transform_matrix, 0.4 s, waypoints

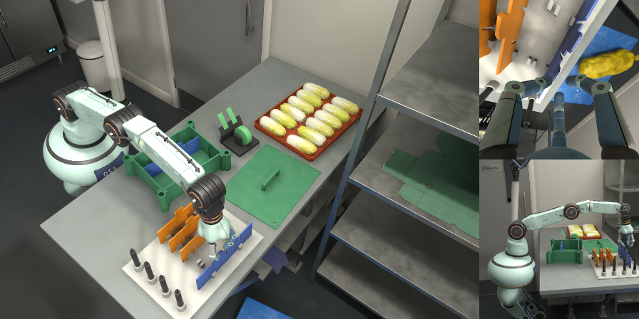R 709 -68 143, 12 -1 -99, 99 -2 12, 26, tips 0 -21 146, 18 11 146, -18 11 147. Base. Camera 1104 -469 1152, -42 53 -74, 78 63 1
matrix: 0.025 0.993 0.117 0.709 1.000 -0.024 -0.008 -0.068 -0.005 0.118 -0.993 0.143; gripper: 0.026; thumb: 0.000 -0.021 0.146; index: 0.018 0.011 0.146; middle: -0.018 0.011 0.147
base: 0.000 0.000 0.000

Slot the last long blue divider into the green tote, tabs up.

matrix: 0.025 0.994 0.104 0.711 1.000 -0.025 -0.006 -0.068 -0.004 0.104 -0.995 0.113; middle: -0.019 0.010 0.147
